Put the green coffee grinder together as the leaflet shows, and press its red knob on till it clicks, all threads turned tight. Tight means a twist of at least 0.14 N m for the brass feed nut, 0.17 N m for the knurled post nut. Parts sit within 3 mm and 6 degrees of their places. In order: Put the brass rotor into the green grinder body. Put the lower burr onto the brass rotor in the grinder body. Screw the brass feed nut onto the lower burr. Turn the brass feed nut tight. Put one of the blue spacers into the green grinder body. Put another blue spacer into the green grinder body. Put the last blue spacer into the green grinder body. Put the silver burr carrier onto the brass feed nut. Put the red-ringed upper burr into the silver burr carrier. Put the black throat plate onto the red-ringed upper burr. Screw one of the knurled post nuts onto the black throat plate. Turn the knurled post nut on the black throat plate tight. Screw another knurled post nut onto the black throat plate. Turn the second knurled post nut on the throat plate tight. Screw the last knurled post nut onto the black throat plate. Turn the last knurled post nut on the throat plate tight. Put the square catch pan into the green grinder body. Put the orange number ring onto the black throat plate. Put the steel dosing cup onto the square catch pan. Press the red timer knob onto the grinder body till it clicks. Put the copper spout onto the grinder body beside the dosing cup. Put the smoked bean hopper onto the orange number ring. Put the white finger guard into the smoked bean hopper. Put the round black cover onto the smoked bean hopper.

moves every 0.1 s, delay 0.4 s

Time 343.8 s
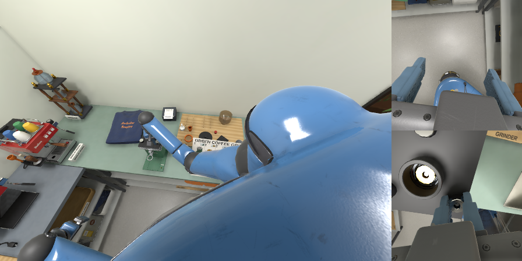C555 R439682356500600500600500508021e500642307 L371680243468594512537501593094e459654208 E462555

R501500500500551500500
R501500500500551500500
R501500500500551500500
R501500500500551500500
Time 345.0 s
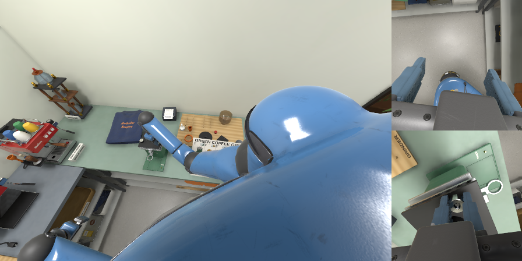C555 R440682356500600500462500407021e500642307 L371680243468594512537501593094e459654208 E462555

hold
R500500500
R499500500500496500500
R499499500500478500500
R500499499500459500500
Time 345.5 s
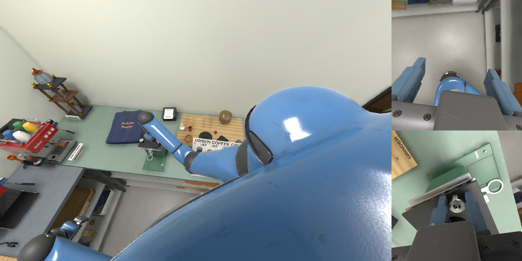C555 R440683356500600500462500407031e500642307 L370680243468594512537501593094e458654208 E462555

R500500499500451500500
R500500500500449500500
R500499500500449500500
R501499500500449500500
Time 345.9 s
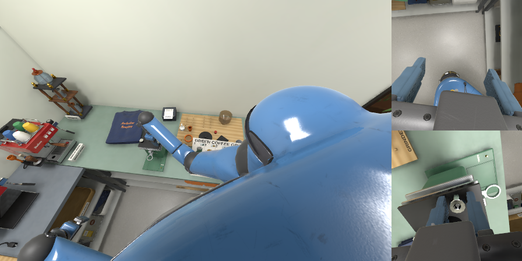C555 R439682356500600500494500400031e500641307 L370680243468594512537501593094e458654207 E462555

R501500500500449500500
R500500500500449500500
R500500500500449500500
R500500500500449500500
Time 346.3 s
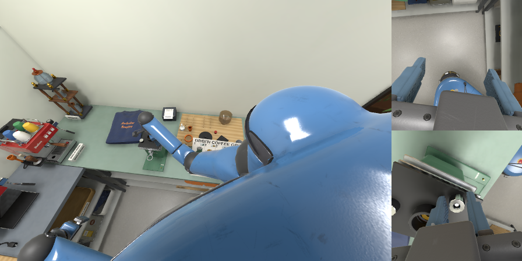C555 R439682355501600500567500425031e500642306 L370680243468594512537501593094e458654207 E462555

R500500500500449500500
R500500500500449500500
R500500500500449500500
R500499500500449500500
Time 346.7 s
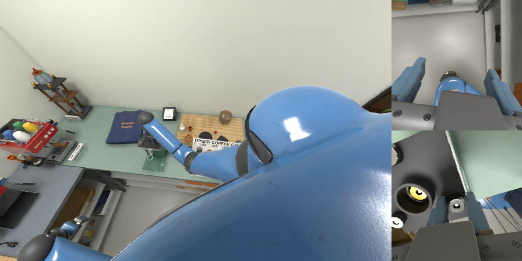C555 R440683356500600500600500494031e500642306 L370680243468594512537501593094e458654207 E462555

R500499500500449500500
R500500500500449500500
R500500500500449500500
R500499500500449500500
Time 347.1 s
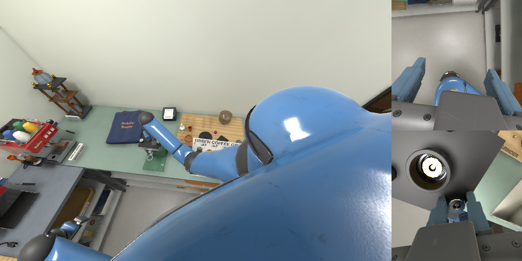C555 R439683356500600500575500567031e500642306 L370680243468594512537501593094e458654207 E462555

R500499500501449500500
R500500499501449500500
R501500499500449500500
R501500500500449500500
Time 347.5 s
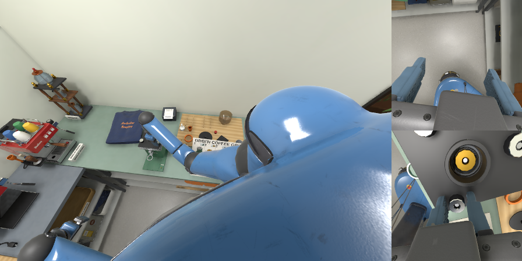C555 R439683356500600500506500600031e500642307 L370680243468594512537501593094e458654207 E462555

R500500500500449500500
R500500500500449500500
R500499500500449500500
R500499500501449500500
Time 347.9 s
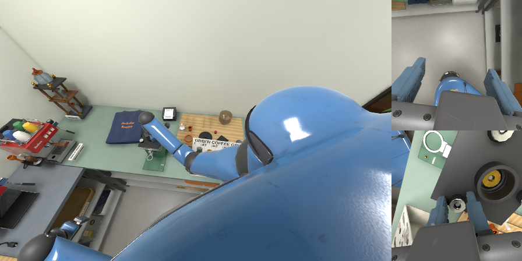C555 R440683356499600500433500575031e500642306 L370680243468594512537501593094e458654208 E462555

R500500500501449500500
R500500500500453500500
R500500500500471500500
R500500500500490500500
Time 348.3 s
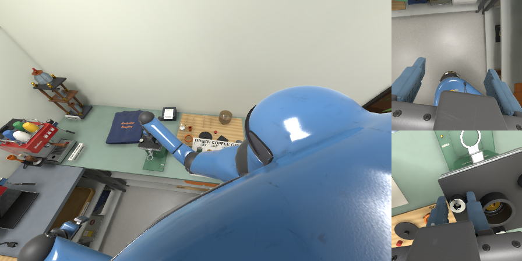C555 R439682356500600500400500506031e500642306 L370680243468594512537501593094e458654207 E462555

hold
R500499500500500500483
hold
hold
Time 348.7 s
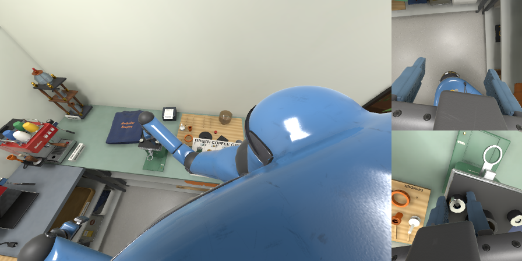C555 R439683356500600500408500461031e500642307 L370680243468594512537501593094e458654207 E462555

hold
hold
hold
R501500500500504500500
R501500500500522500491
